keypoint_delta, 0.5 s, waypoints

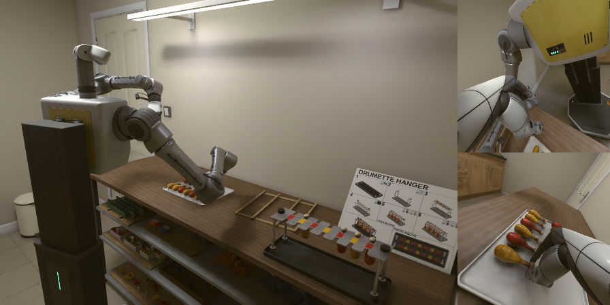R -107 663 1539, -12 98 -15, -76 0 65, 7, tips 16 34 134, 17 66 135, 7 49 68, -12 47 60. L -371 304 1456, 0 100 0, -26 0 96, 35, tips 14 -25 134, 25 -77 136, 7 -76 135, -11 -44 71. Base. Camera 691, 0 27 96, 100 -2 0

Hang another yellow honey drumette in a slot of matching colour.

R454463445580488607590488598t501509498i501491497m500500500r500499500 L499500499501499500501499500t500500500r500500499 B500500500
